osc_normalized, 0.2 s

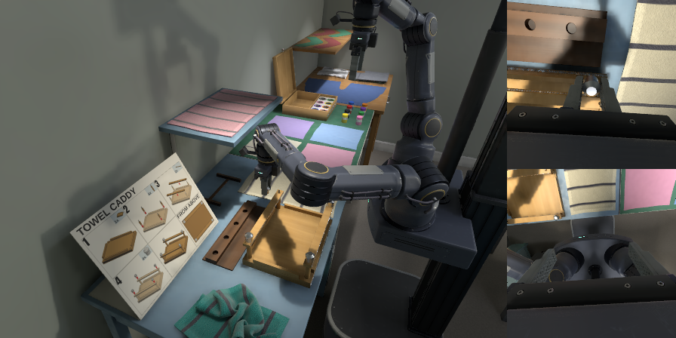R 309 -6 517, 0 0 -100, 0 -100 0, 110. L 528 187 113, 0 0 -100, 0 -100 0, 24. Base. Camera 188 1044 794, 35 -76 -54, -91 -42 0

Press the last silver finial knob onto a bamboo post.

[-0.001, -0.002, 0.000, 0.000, 0.000, 0.000, -1.00, -0.075, -0.036, 0.094, 0.000, 0.000, 0.000, 1.00, 0.000, 0.000, 0.000]
